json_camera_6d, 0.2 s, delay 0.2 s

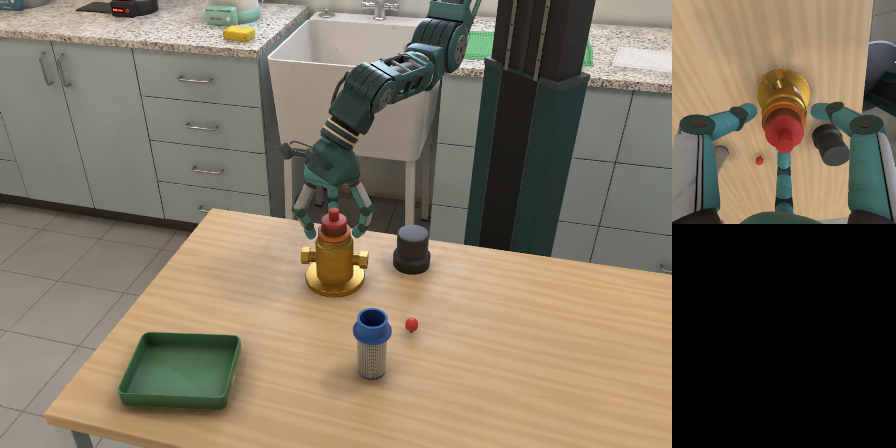R -4 -2 1119, 2 83 56, 85 -31 42, 72, tips 0 -45 152, 38 22 152, -38 22 152. Base. Camera 1603, -1 -83 -55
{"arm": {"position": [-0.004, -0.002, 1.119], "rotation": [-0.522, -0.467, 0.714, 0.853, -0.305, 0.424], "gripper": 0.072, "thumb": [0.000, -0.045, 0.152], "index": [0.038, 0.022, 0.152], "middle": [-0.038, 0.022, 0.152]}, "base": [0.000, 0.000, 0.000]}

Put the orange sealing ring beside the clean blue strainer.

{"arm": {"position": [-0.004, 0.008, 1.125], "rotation": [-0.522, -0.466, 0.714, 0.853, -0.304, 0.425], "gripper": 0.072, "thumb": [0.000, -0.045, 0.152], "index": [0.039, 0.022, 0.152], "middle": [-0.039, 0.022, 0.152]}, "base": [0.000, 0.000, 0.000]}
